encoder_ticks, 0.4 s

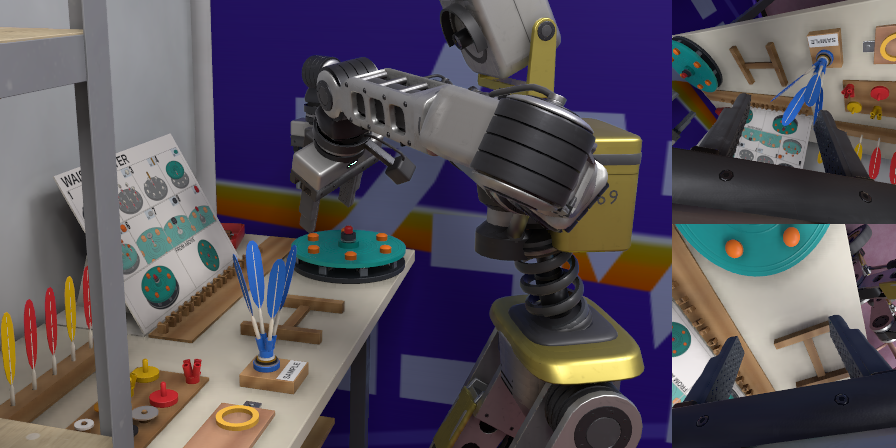R joints 111 99 -94 130 -82 104 154, 273 -386 206, 0 0 -100, -86 51 0, 80. L joints 128 63 -105 133 -54 59 -164, 310 99 292, 6 -57 -82, 77 55 -33, 60. Torso joints 397. Base. Camera 416 1164 582, -10 -95 -28, -99 11 1
3306,3169,979,3527,1120,3234,3796,80,3505,2760,851,3556,1432,2721,185,60,397,0,0,2048

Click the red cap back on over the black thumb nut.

done
